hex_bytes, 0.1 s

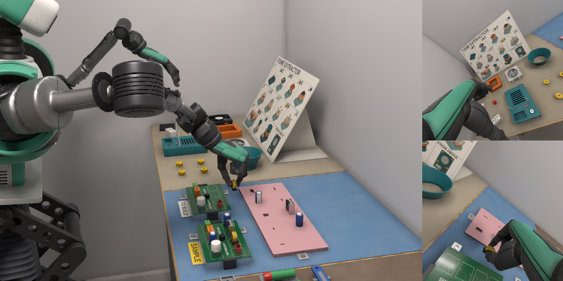R 38 560 1194, 0 100 0, 99 0 14, 0, tips 15 35 124, 16 56 126, 7 44 65, -9 41 57, -21 40 52. L -190 389 1623, 0 100 0, -95 0 -32, 96, tips 15 12 123, 21 -106 124, 4 -106 125, -13 -107 122, -28 -104 102. Base. Camera 622, -1 35 94, 100 4 0

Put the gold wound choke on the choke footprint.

7CF764823800800800FFF80080080080080080080180E7EE7F580C7EF800800800800800800800800800000800800800800800800800800800800800800800800800800800800
